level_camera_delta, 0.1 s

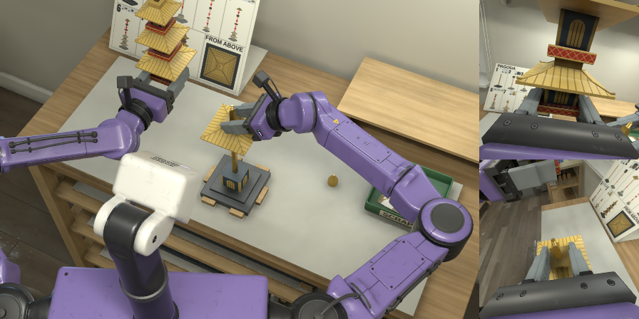R -39 1168 919, -73 57 37, 45 0 89, 37. L -169 1087 993, 46 0 89, 89 0 -46, 57. Camera 1448, -2 82 57, 100 2 0

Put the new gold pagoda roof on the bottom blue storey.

R500555499500500500463 L500499500500500500490
